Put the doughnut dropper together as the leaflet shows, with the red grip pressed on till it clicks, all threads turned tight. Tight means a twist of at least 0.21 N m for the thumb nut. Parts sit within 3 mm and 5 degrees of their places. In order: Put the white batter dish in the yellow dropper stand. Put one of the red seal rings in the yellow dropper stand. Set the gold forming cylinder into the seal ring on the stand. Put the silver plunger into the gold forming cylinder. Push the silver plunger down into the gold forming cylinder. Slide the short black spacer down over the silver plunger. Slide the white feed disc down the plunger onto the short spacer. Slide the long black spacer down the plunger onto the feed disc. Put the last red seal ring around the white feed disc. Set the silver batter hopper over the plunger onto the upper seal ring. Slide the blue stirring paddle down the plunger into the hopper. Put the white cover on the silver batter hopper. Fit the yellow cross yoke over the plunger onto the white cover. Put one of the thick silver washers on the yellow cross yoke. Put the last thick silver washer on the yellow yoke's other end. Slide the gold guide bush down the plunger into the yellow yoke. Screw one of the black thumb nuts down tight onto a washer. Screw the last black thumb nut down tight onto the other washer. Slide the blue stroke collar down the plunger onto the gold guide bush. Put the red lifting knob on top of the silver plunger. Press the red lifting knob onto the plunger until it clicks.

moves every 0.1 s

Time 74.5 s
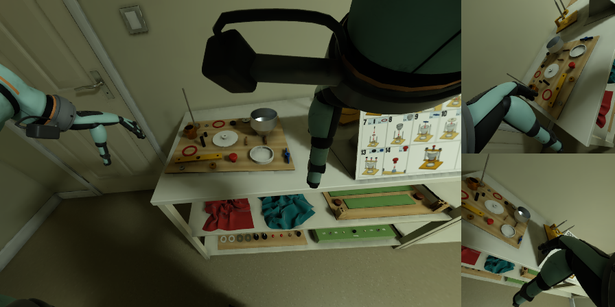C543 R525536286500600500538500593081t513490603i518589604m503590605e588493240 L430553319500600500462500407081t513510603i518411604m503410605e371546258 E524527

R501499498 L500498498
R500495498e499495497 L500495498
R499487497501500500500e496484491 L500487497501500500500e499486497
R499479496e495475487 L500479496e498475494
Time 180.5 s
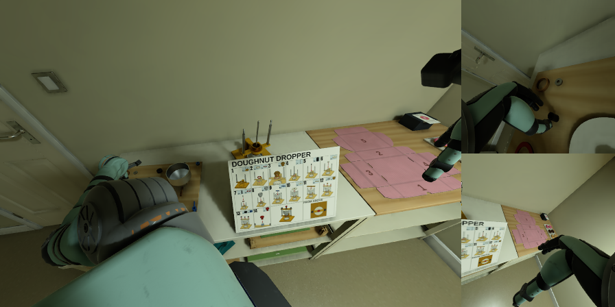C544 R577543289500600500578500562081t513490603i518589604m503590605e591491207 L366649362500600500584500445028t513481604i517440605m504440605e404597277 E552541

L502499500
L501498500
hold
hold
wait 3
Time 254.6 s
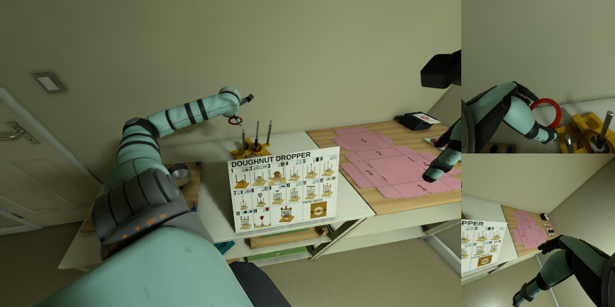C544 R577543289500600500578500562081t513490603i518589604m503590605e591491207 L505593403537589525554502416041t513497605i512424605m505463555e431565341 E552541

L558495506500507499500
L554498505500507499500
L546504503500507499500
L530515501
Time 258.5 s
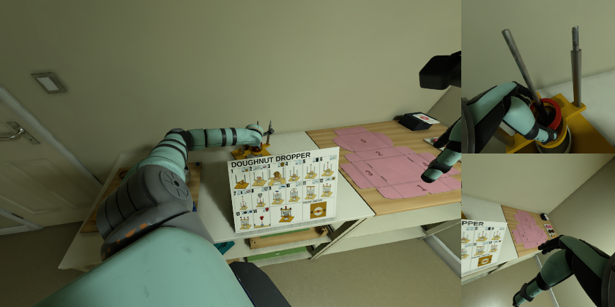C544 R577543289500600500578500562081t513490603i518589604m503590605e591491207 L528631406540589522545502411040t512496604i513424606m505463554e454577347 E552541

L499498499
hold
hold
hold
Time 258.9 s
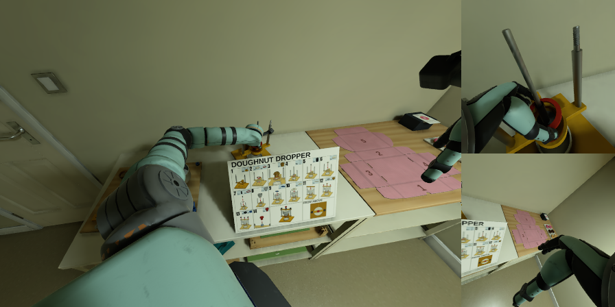C544 R576543289500600500578500562081t513490603i518589604m503590605e591491207 L528631406540589522545502411040t514496604i513424606m505463554e454576347 E552541

L500500497503500503500
L501501496506500505500
L501501497506500504500
L501501497505500503500
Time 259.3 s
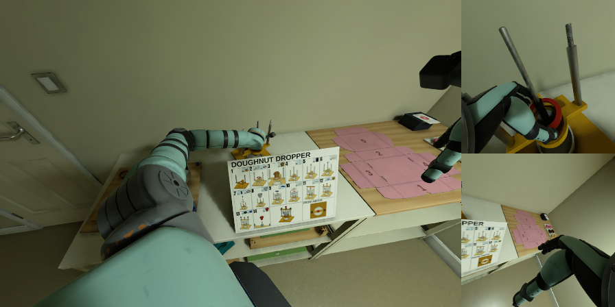C544 R577543289500600500578500562081t513490603i518589604m503590605e591491207 L528632406535589528545510411040t514496604i513424606m505463554e455578347 E552541

L500502498503500502500t499494500
L500503498
L499503499
L499502500
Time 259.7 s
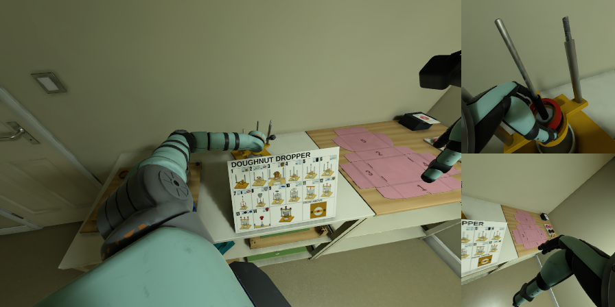C544 R576543289500600500578500562081t513490603i518589604m503590605e591491207 L528634406534589530545513411040t513497604i513424606m505463554e456580346 E552541

L499501500498500499500
L500500499495500498500
L500499499495500497500
L499499499496500498500e500495502
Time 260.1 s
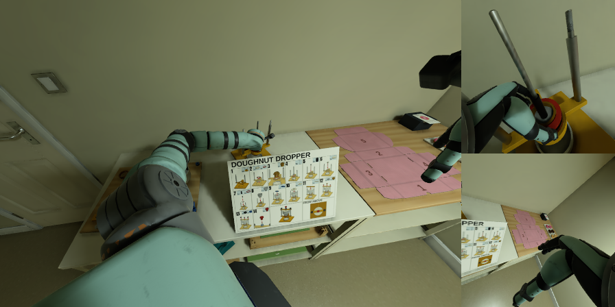C544 R576543289500600500578500562081t513490603i518589604m503590605e591491207 L528635406537590523545505411040t513497604i513424606m505463554e456579347 E552541

L499499499496500498500
L499499499
hold
hold
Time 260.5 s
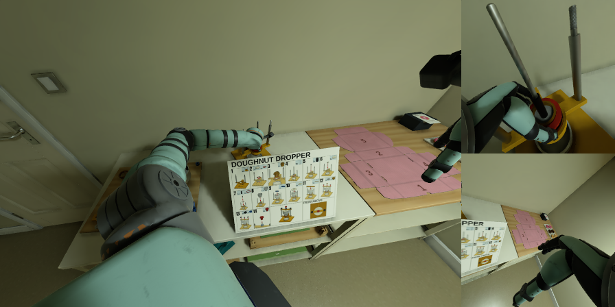C544 R576543289500600500578500562081t513490603i518589604m503590605e591491207 L528636406538590521545502411040t513497604i513424606m505463554e456578347 E552541

hold
L500500499
L500501499
hold
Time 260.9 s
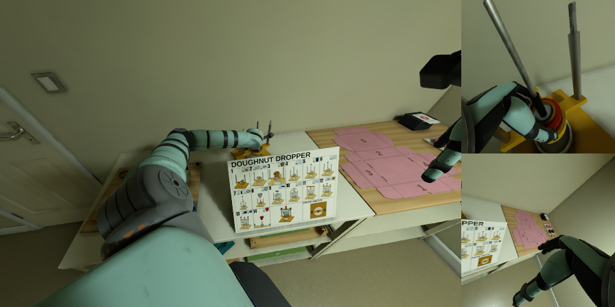C544 R576543289500600500578500562081t513490603i518589604m503590605e591491207 L528636406538590521545503411040t513497604i513424606m505463554e456578347 E552541

L499499498
hold
L500498499
Lt501495500i500505500
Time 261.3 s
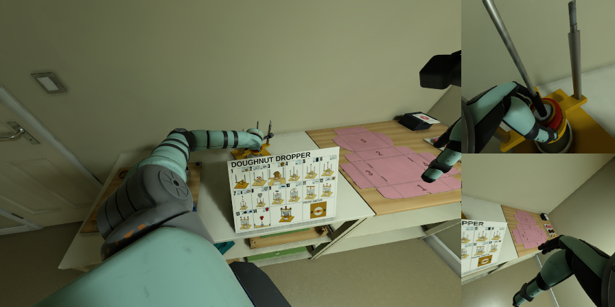C544 R576543289500600500578500562081t513490603i518589604m503590605e590491207 L528637406538590522545503411040t513497604i513424606m505463554e456579347 E552541

Lt500498500i500502500
Lt500501500i500499500
Lt500501500i500499500
Lt500502500i500498500
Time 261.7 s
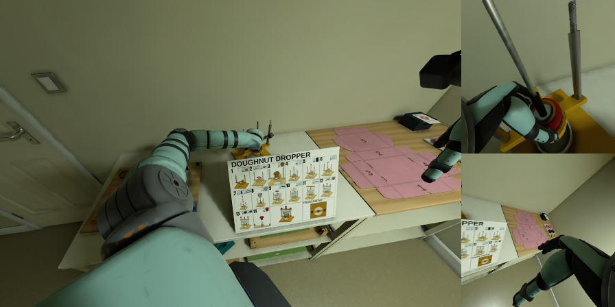C544 R576543289500600500578500562081t513490603i518589604m503590605e591491207 L528637406538590521545503411043t513498604i513423606m505463554e456579347 E552541

Lt500503500i500497500
Lt500504500i500496500
Lt500505500m500501503
Lm500500505
Lm500501506
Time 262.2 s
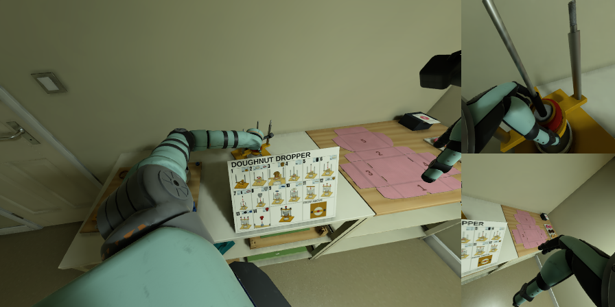C544 R576543289500600500578500562081t513490603i518589604m503590605e591491207 L528637406538590521545503411050t513503604i513418606m505463556e456579347 E552541

Li500499500m500500505
Lm500500504
L500496498
L500485498
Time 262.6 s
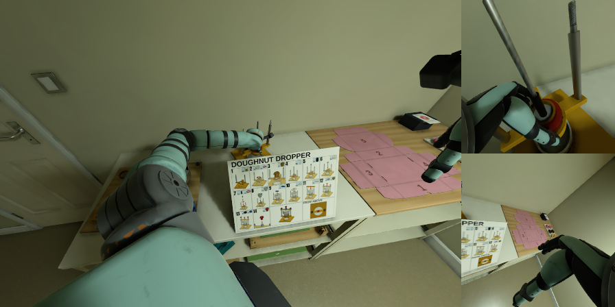C544 R576543289500600500578500562081t513490603i518589604m503590605e591491207 L528636406538590521545503411051t513504604i513417606m505464562e456578347 E552541

L500472499
L500460499
L500451498
L500448498
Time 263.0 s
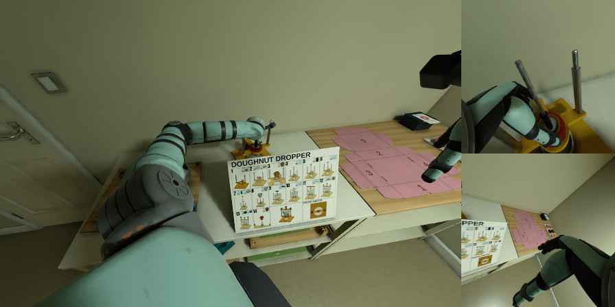C544 R576543289500600500578500562081t513490603i518589604m503590605e591491206 L528620406538590522545503411051t513504604i513417606m505463562e453571348 E552541

L500449499e497474505
L500451499
L500456498
L500466499
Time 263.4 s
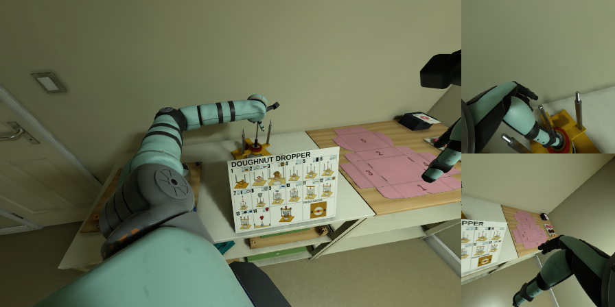C544 R576543289500600500578500562081t513490603i518589604m503590605e590491207 L528600406538590522545503411051t513504604i513417606m505463562e451561350 E552541

L500477499
L500485499
L500490498
hold
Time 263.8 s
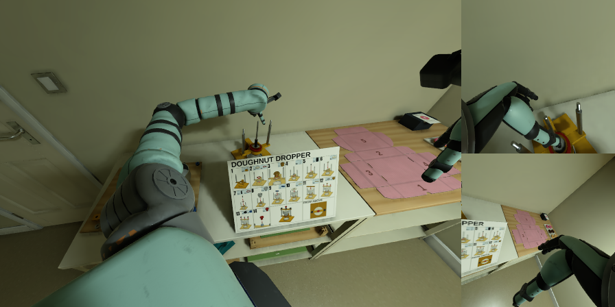C544 R576543289500600500578500562081t513490603i518589604m503590605e591491207 L528593406538590521545503411051t513504604i513417606m505463562e452558350 E552541

L500497499
hold
hold
hold
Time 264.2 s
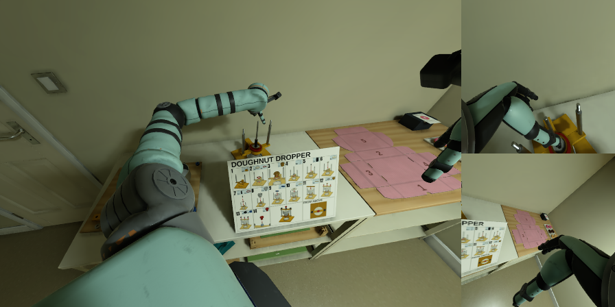C544 R576543289500600500578500562081t513490603i518589604m503590605e590491207 L528593406538590521545503411051t513504604i513417606m505463562e452558350 E552541

L500498498e502513499
Le505525498
Le508531497
L500499498e509533495
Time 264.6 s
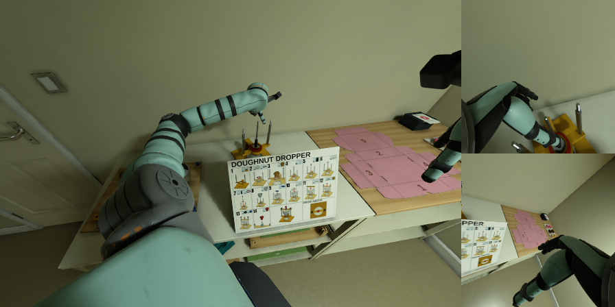C544 R576543289500600500578500562081t513490603i518589604m503590605e591491207 L528592406538590521545502411051t513504604i513417606m505463562e453567349 E552541

Le512534494
Le511526494
hold
hold
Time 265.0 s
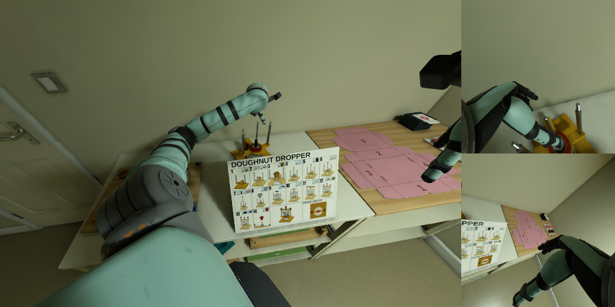C544 R576543289500600500578500562081t513490603i518589604m503590605e590491207 L528593406538590521545502411051t513504604i513417606m505463562e457577347 E552541

hold
L499498499500500500500
hold
L500498498m500500502
Lt500502500i502498499m499498513
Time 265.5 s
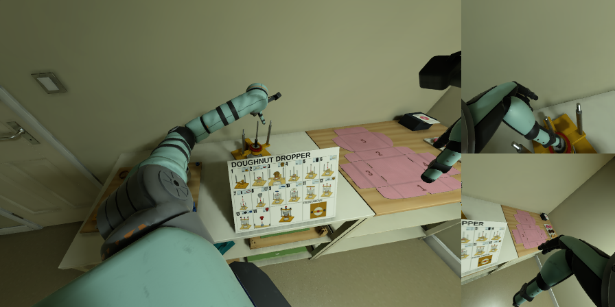C544 R576543289500600500578500562081t513490603i518589604m503590605e591491207 L528593406538590521545502411051t513504604i513417606m505463563e457577347 E552541

Lt500504500i503495499m499487531
Lt500506499i504494499m498460539
Lm499450529
Li502498500m499463512
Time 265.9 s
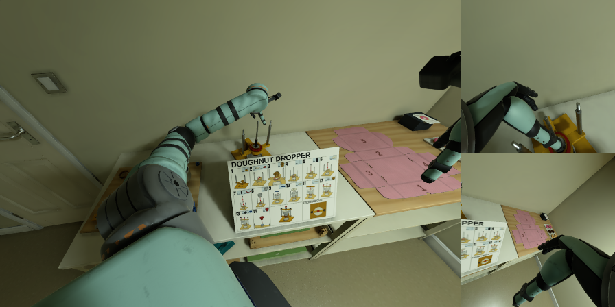C544 R576543289500600500578500562081t513490603i518589604m503590605e591491207 L528593406538590521545502411075t513509604i517411604m504431604e457577347 E552541

Lm500479501
hold
hold
hold
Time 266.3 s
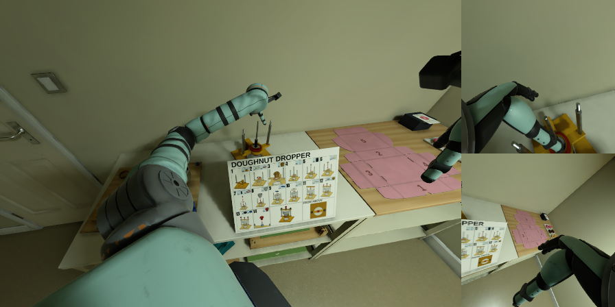C544 R576543289500600500578500562081t513490603i518589604m503590605e591491207 L528593406538590521545502411081t513510603i517412605m503411605e457577347 E552541

L491498496500505500500t500492501i500503501m500503500
L481497493500510500500t500487501i500509501m500509500
L473496490501514500500t500485501i500511500m500512500
L468496487501518500500t500487500m500512500
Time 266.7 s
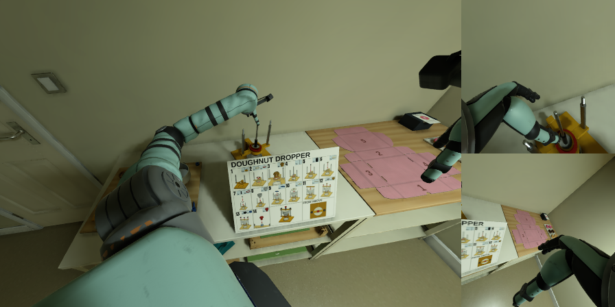C544 R576543289500600500578500562081t513490603i518589604m503590605e590491206 L519593403541590515529503404063t513497605i517423607m504420605e439573343 E552541

L468497486500519500500t500488500i500504498m500512500
L469497486500519500500t500486500i500506499m500512500e459495481
L470498484500519500500t500487500i500511500m500512500e464503478
L471499483501519500500t500495500i500512500m500512500
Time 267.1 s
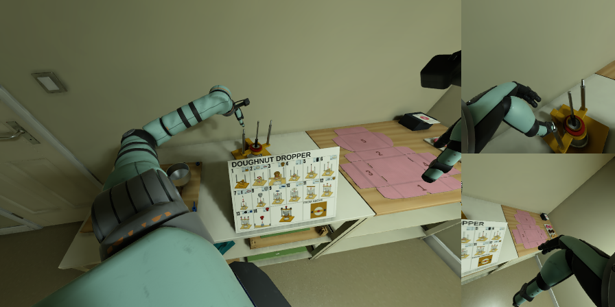C544 R577543289500600500578500562081t513490603i518589604m503590605e591491207 L508592397544590505503503400039t513484605i517430605m504433605e426572336 E552541

L470499481501519501500t500497500i500512500m500505500
L469500479500519501500t500498500i500505500m500505500
L470501477500519500500i500505500m500503500
L470502475501518500500t500498499i500502499
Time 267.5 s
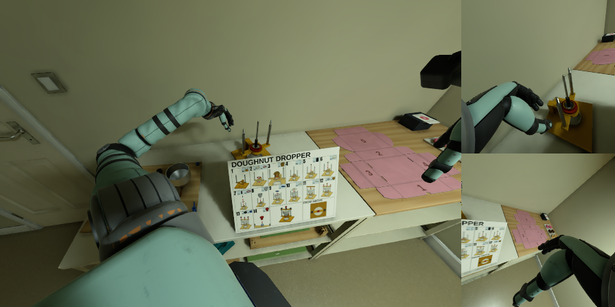C544 R577543289500600500578500562081t513490603i518589604m503590605e591491207 L495592388543590493475505403027t513480605i517440605m504441605e414576324 E552541

L471504474501519500500t500499500i500502500
L472505475501519500500t500497500i500502500m500501500e487515475
L472507477500519500500t500494499i500504500m500502499e490515477
L471510479501519501500t499500500i501500500m500501500
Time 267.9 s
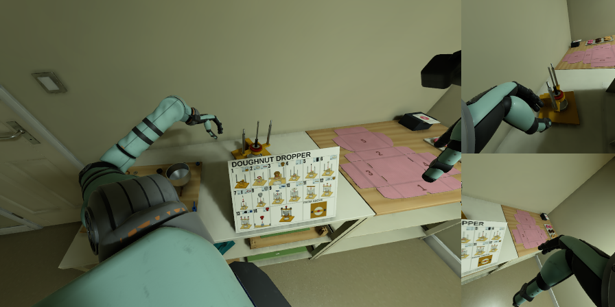C544 R577543289500600500578500562081t513490603i518589604m503590605e591491207 L482595378540590484449507415022t513477604i517443605m504443605e407582312 E552541

L468514480505517502500t500502500
L463518481509515502500i500498500m500499500
L460522484512514503500
L459525488513513503500e503524470
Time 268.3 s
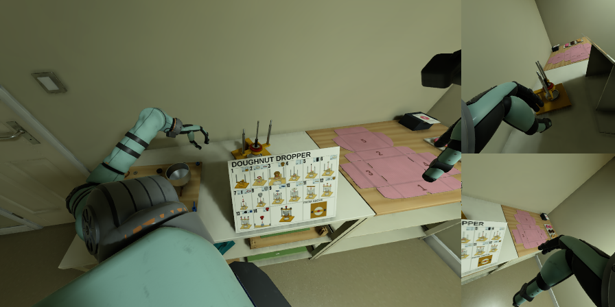C544 R577543289500600500578500562081t513490603i518589604m503590605e591491207 L465602370534593488430516430024t513479604i518442605m504443605e404590299 E552541

L459527490513513503500e506523474
L459529492513514503500e506519478
L459529493513514503500e507516482
L459528493513513503500e507513486
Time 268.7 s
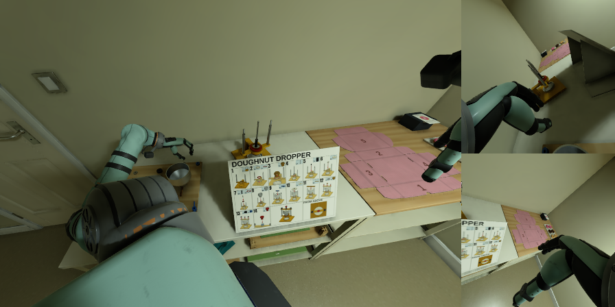C544 R577543289500600500578500562081t513490603i518589604m503590605e591491207 L447615367529596502417526450024t513479604i517442605m504442605e407599288 E552541

L459527493511514502500e504507493
L460526493508515501500e501501502
L461523495505516500500e498494512
L465520497502517500500
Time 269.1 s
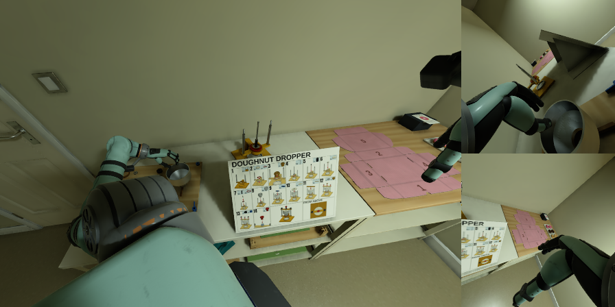C544 R577543289500600500578500562081t513490603i518589604m503590605e591491207 L428626365530595509409531473024t513479604i517442605m504442605e407599288 E552541

L474515498500514500500
L482511498499509500500
L489506498499506500500
L495502498500504500500
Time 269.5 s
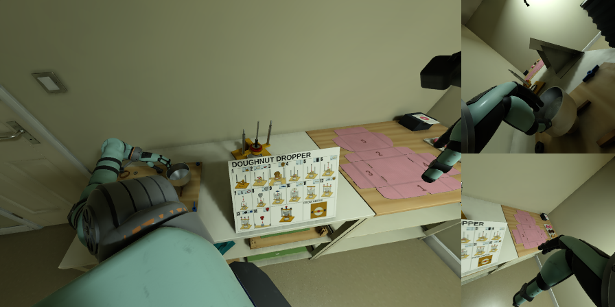C544 R577543289500600500578500562081t513490603i518589604m503590605e591491207 L419631364533594504406533487024t513479604i517442605m504442605e406595294 E552541

L499500498
hold
hold
hold
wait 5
